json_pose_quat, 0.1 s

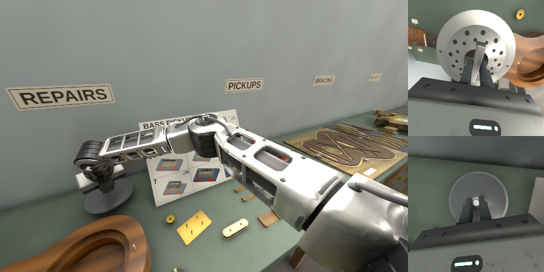R 594 50 62, 46 10 -88, 22 -98 0, 15. L 377 316 171, 0 0 -100, -12 -99 0, 17. Base. Camera 117 -49 440, 75 -48 -45, -54 -84 0
{"right": {"position": [0.594, 0.050, 0.062], "rotation": [0.025, -0.964, -0.106, -0.242], "gripper": 0.015}, "left": {"position": [0.377, 0.316, 0.171], "rotation": [0.000, -0.998, 0.062, -0.001], "gripper": 0.017}, "base": [0.000, 0.000, 0.000]}

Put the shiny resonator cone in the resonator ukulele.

{"right": {"position": [0.593, 0.050, 0.106], "rotation": [0.024, -0.964, -0.107, -0.242], "gripper": 0.010}, "left": {"position": [0.377, 0.316, 0.172], "gripper": 0.000}}
